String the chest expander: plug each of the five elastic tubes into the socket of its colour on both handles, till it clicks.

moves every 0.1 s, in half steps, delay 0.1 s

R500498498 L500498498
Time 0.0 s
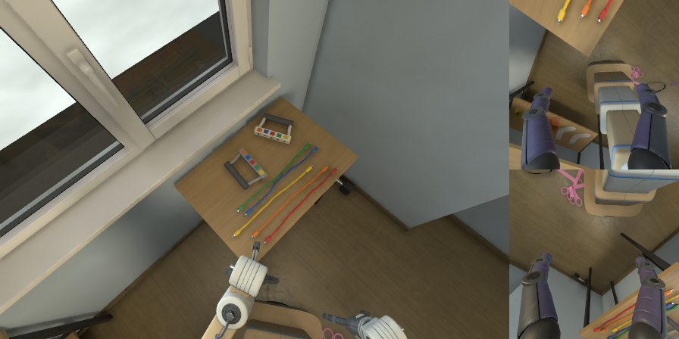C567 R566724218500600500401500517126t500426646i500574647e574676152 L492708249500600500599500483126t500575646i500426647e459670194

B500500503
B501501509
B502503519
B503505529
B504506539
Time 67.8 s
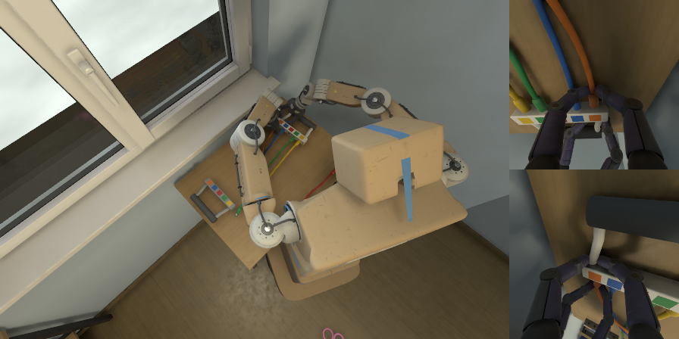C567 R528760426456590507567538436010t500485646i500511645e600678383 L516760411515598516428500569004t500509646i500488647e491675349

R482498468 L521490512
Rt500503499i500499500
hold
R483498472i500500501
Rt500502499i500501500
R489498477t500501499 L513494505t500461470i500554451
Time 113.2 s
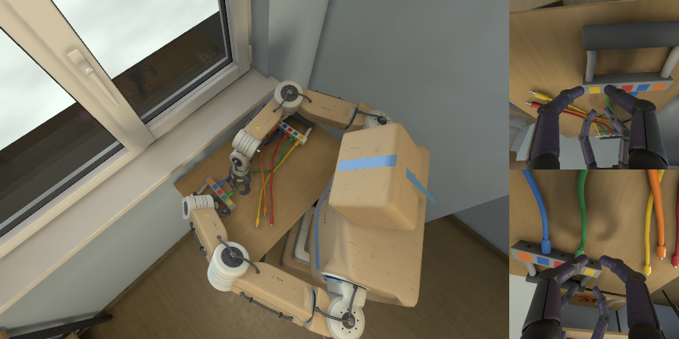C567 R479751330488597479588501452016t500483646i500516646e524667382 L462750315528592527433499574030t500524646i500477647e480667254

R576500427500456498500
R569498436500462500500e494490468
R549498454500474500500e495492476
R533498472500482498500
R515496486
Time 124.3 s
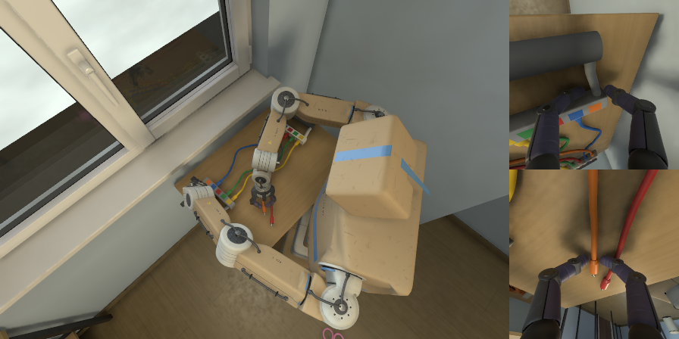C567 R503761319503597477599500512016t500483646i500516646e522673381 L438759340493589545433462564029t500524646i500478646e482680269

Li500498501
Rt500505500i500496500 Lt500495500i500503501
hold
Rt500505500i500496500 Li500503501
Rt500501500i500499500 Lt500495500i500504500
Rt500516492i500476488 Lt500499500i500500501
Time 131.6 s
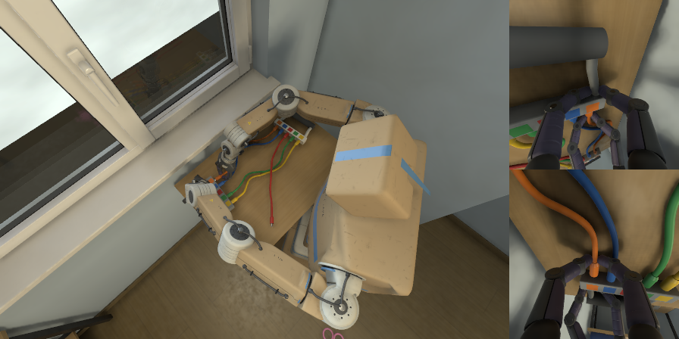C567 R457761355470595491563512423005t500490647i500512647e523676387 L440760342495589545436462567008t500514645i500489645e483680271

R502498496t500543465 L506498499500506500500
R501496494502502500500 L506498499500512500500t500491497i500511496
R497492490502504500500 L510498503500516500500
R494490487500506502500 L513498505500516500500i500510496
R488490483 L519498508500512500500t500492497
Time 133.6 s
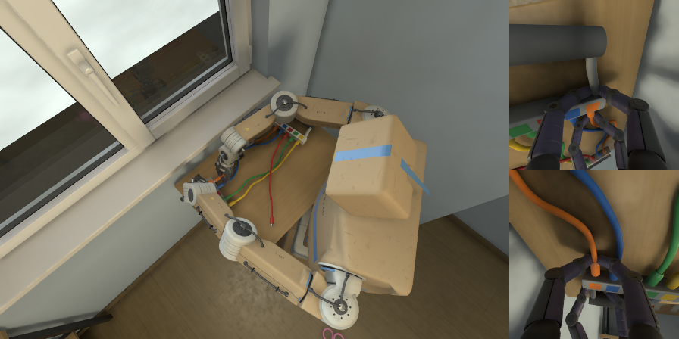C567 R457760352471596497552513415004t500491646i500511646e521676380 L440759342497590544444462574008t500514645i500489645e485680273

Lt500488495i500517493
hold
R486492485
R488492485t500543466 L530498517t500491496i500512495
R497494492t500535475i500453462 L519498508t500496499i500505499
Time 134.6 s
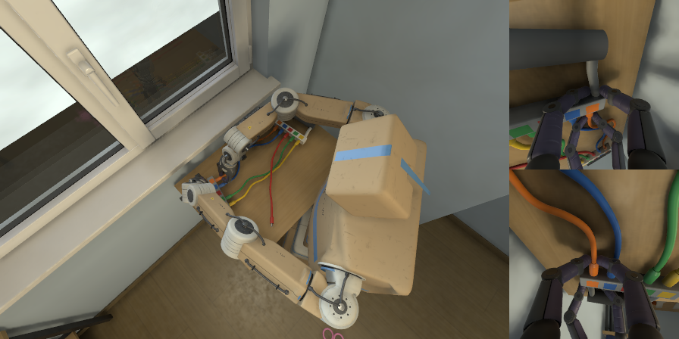C567 R458760352469595496550513414009t500487645i500512646e522677384 L440760343501589545445463574014t500517645i500487645e486682274

R519460488500492498500t500499500i500502500 L512456481498502498500t500502500i500496501
R533458476500482498500t500501500 L522452463493506495500i500496501
R556470461500470496500 L534466444489508493500i500496501
R576486445499458494500 L542484429487512491500
R589498437499452492500 L537494435487510491500t500501501i500498501
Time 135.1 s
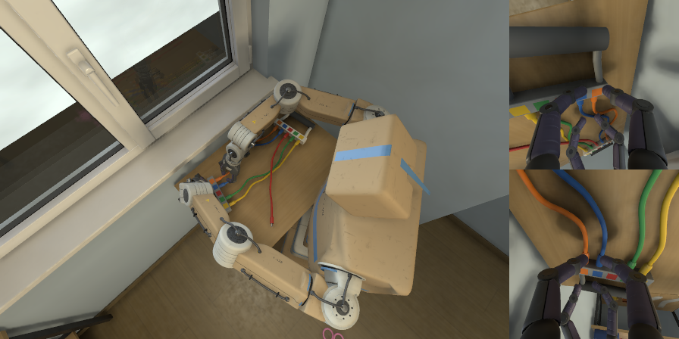C567 R465751347471595492561512421017t500483646i500517647e524671388 L444751336504591541446467577023t500521645i500481646e481671266

R591500435499450492500 L525498457491506493500
R593500435499448490500e500492496 L516498478495504495500e502500498
R593500435499448490500e497490488
R591500433499448492500 L504498498
R593500433499448492500
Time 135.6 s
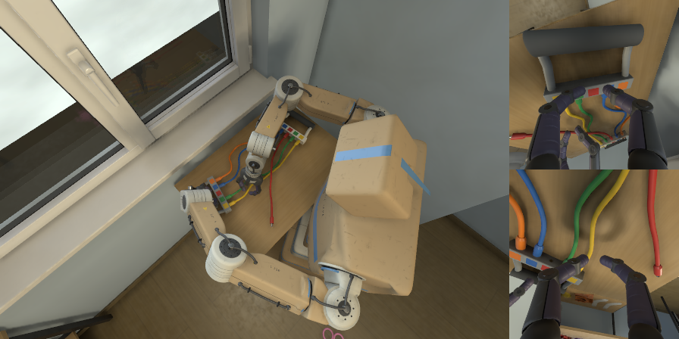C567 R489751330483597482590507456017t500483646i500517647e524669389 L450751327511593535449475582026t500522646i500479647e479667259

R587500438499452492500
R580500442499456492500
R559500457499466494500
R537498474500480496500
R519498488500490498500
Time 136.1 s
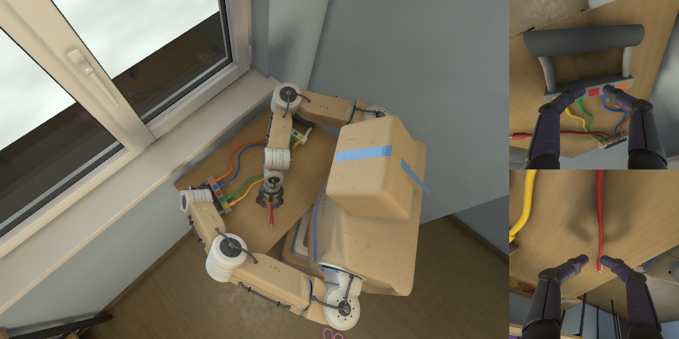C567 R510752315497597477600502495017t500483646i500517647e522669381 L449751326511593535449475582026t500522646i500479647e479667260

R508498497
hold
hold
R501506488498502498500 L502508502498502502500t500494500i500505500
R499518474498504498500 L501520506498504502500
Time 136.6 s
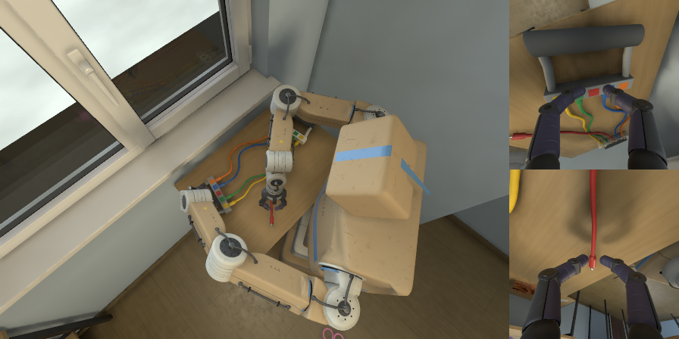C567 R512752313499597477600500500017t500483646i500517647e522670380 L449751327511593535449475582026t500522646i500479647e479667260

R499528472 L501528506500504500500t500494500i500505500
R499532478498502500500 L500528504t500495498i500506498
R500530486 L502528500t500487495i500518493
R504524496 L502522500t500501500i500501500
R502514500 L504512500t500504502
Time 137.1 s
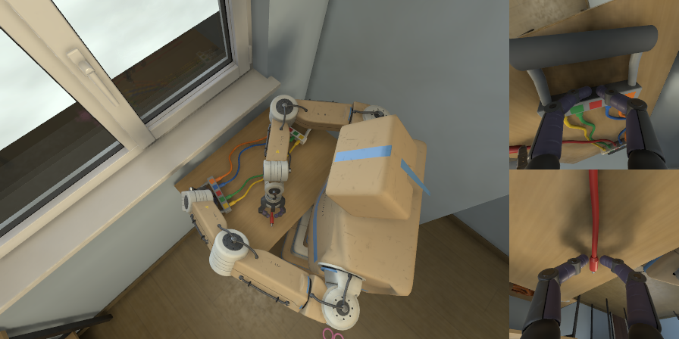C567 R511760308500597476600499498017t500483646i500517647e520675375 L449759328512593534451475584000t500509644i500492643e480673263

R502502500 L504502500
Lt500502501
hold
Rt500504500i500495500
hold
Rt500504500
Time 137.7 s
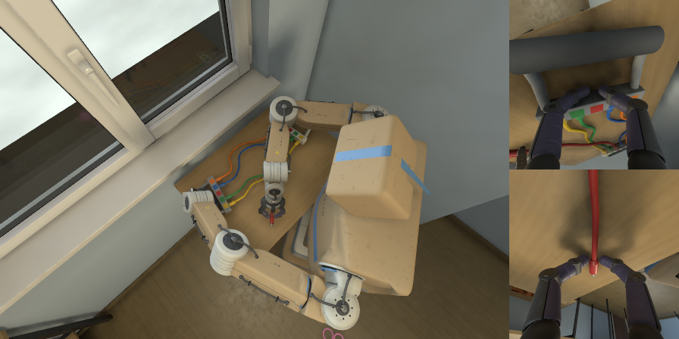C567 R511761308500597476600500498013t500485646i500514646e520677374 L449760328512593534451475584012t500515646i500486646e480674264

Rt500504500i500495500
Rt500515493i500477489
Rt500530481i500457469
R502498500t500537474i500450457
R502482500t500532480i500456466
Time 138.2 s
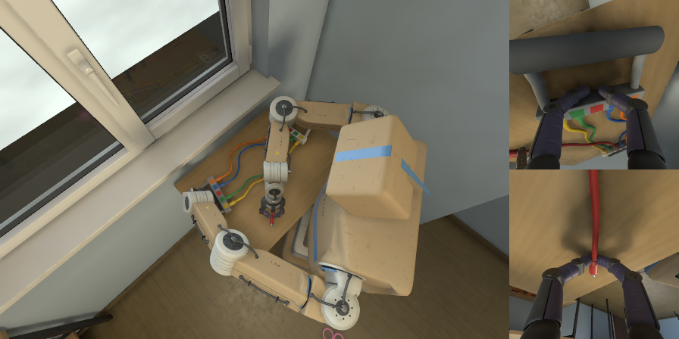C567 R511761308500597476600500498005t500489645i500511646e520677375 L449760328512593534451475584012t500515646i500486646e480674264

R500466502500502500500t500526485i500462475
R493452509500508500500t500521489i500469482
R482448518500516500500t500520490
R462462537500532500500
R444482557500548500500
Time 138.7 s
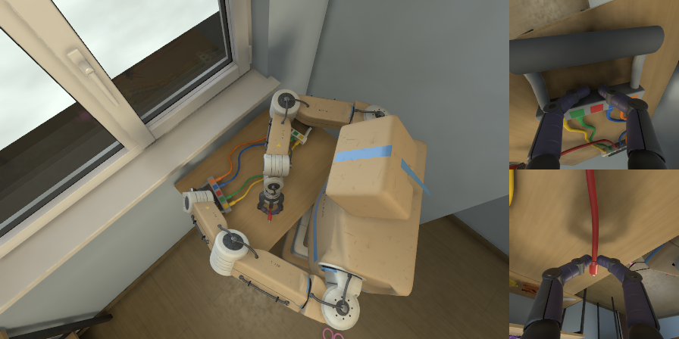C567 R508752310498597475599500489005t500489645i500511646e521671377 L449760328512593534451475584012t500515646i500486646e480674264

R428494573500558500500
R420498578502564500500e509496539
R419500580502566500500
R420498578500566502500t500523488i500467480
R424500573500562502500
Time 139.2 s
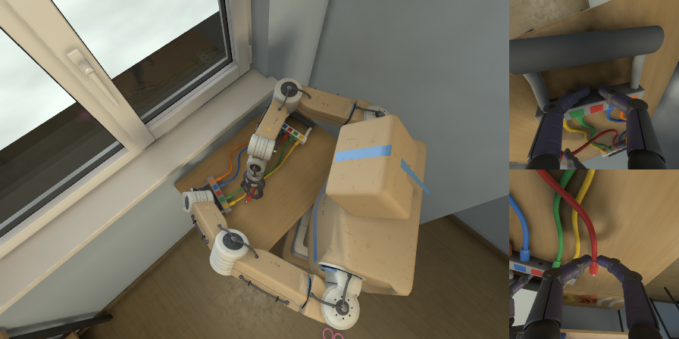C567 R488751330486597480579499439005t500489645i500511646e524670387 L449760328511593534451475584012t500515646i500486646e480674264

R431502566502556500500t500525486i500464477
R449520544502540500500t500529483i500459471
R466538522500524502500t500532479i500455465
R478538503500512502500t500535475i500451458
R483524494t500538471i500448452
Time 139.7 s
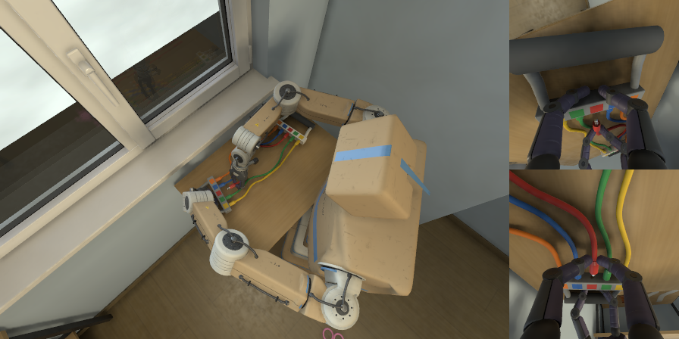C567 R473757342480597487550499414005t500489645i500511646e524674388 L449760328511593534451475584012t500515646i500486646e479674264

R491510493
R500502496t500534477i500452461
Rt500529482i500458470
Rt500524487i500464478
R502496500t500520490i500469483
R495496495
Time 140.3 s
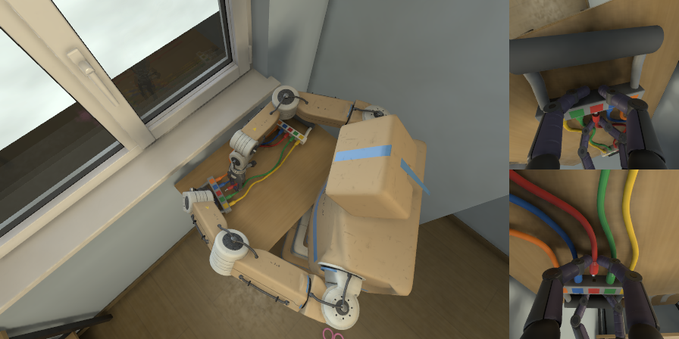C567 R471759341480597488550499413005t500489645i500511646e523677385 L449760328511593534451475584012t500515646i500486646e479674264

R491496489
R486496487 L506496499
R484496488 L508496501
R484496488 L512496503
R487496489 L515496504
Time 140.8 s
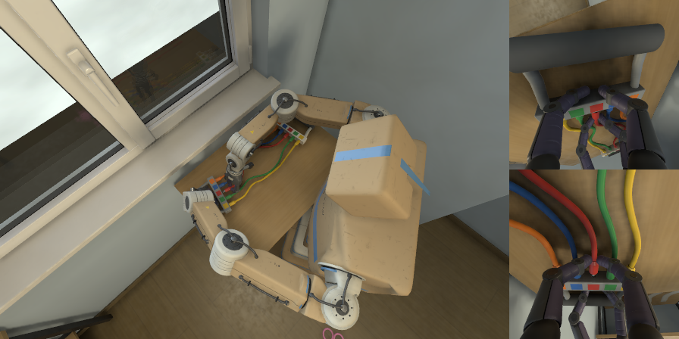C567 R468759339480597488550499413005t500489645i500511646e521676381 L449760328512593534451475584012t500515646i500486646e480674263

R482494488t500523488i500467480 L519496508500502500500
R481494488t500527484i500461474 L523496511
R480494484t500530481i500457468 L528496513
R480494486t500534477i500453462 L530498515
R484494488t500537473i500449455 L530498513
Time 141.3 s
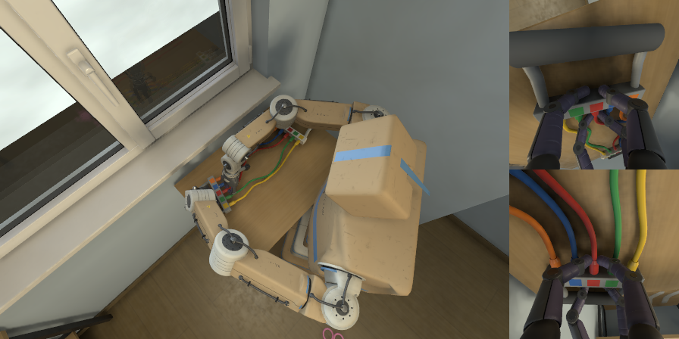C567 R465759337481598488550499413005t500489645i500511646e520676375 L450760328509594533451475583013t500515646i500486646e479673263

Rt500539469i500447448 Lt500500499
Li500499501
Ri500447449 Lt500499499
hold
R493494493t500535474i500450456 L523498511t500512499i500483501
R506496499t500517489i500470481 L508498503t500515500i500479501
R513498505t500492500i500503498 L502490498t500517500i500477501
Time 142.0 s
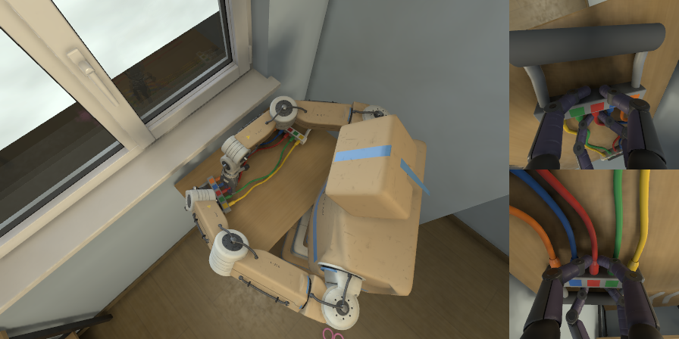C567 R464759337481598489550499413005t500490645i500511646e520676375 L450760328509594533450475583013t500517645i500487646e480673263

R513498505t500482501i500517501 L502478496t500514501i500481501
R513488505t500481502i500521501 L502456496t500506500i500491500
R508474503t500487501i500518502 L504432496t500498501i500503500
R506456501t500494501i500512501 L511416491t500494501i500507500
R506434499i500505500 L520414482i500508500
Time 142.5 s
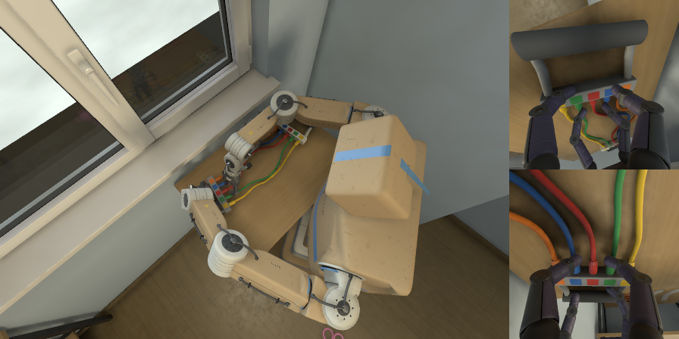C567 R466757338480597488550499413038t500471646i500526646e521675380 L449752328511593534452475584053t500534646i500464647e479668262

R514418500t500501500i500499500e508442503 L533418468t500497500
R529416503e514432513 L543428455
R547422505e521430524 L550436448
R561430507e526438533 L552440448
R572438510e533440538 L547450454
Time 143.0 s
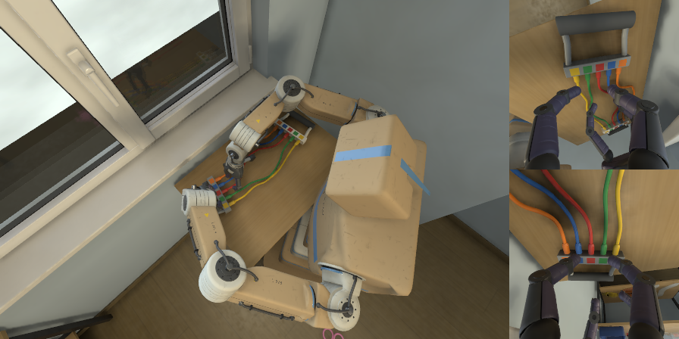C567 R471738339479597488550500413041t500471646i500529646e525660384 L458732319511593535452474584040t500529646i500472647e479652247

R574440510e534446536 L534462466
R563452509e532456529 L522478481
R547466507e524466517 L511492491
R527478503e517474508
R512490501
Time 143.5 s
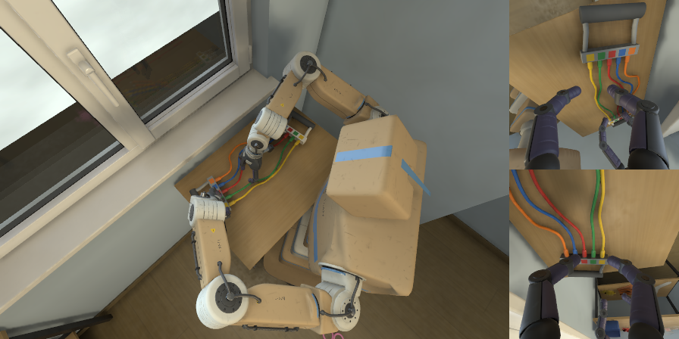C567 R488725341479597488550500413041t500471646i500528646e533647392 L465724312511593534452475584040t500529646i500472647e480647236

L502498500
hold
hold
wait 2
L502496502
hold
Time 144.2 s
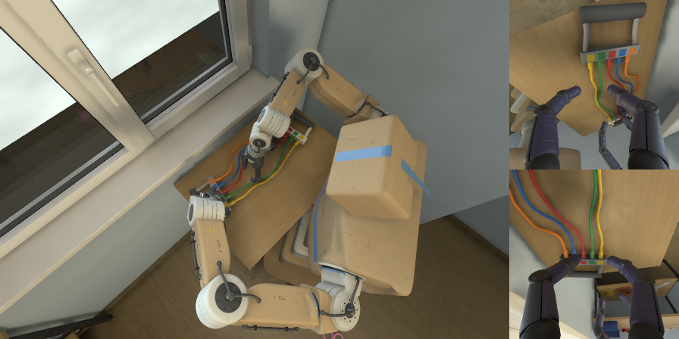C567 R489724341480597488550499413041t500471646i500528646e534645392 L465724312512593534452475584040t500529646i500472647e480647237

hold
hold
hold
hold
hold
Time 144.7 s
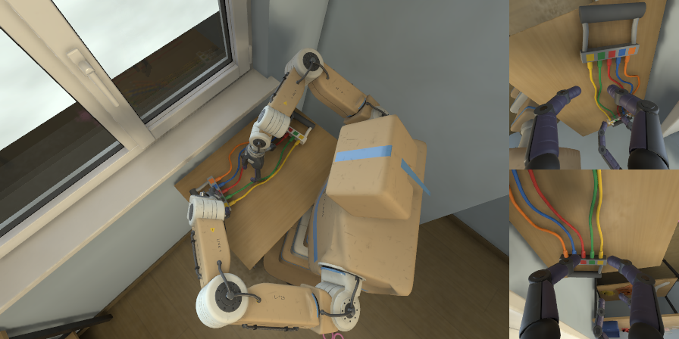C567 R489724341480597488550499413041t500471646i500528646e534645392 L465724312512593534452475584040t500529646i500472647e480647237

hold
hold
hold
hold
hold
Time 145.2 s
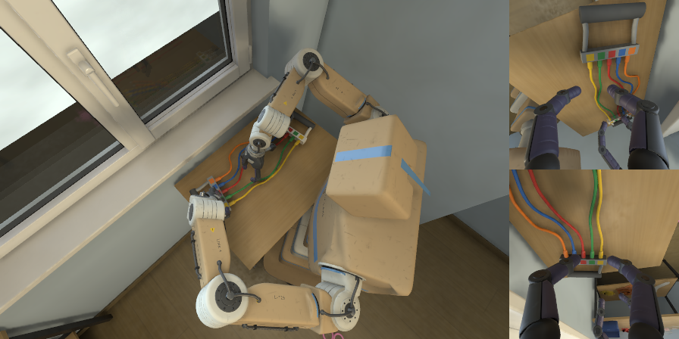C567 R489724341480597488550499413041t500471646i500528646e534645392 L465724312512593534452475584040t500529646i500472647e480647237

done
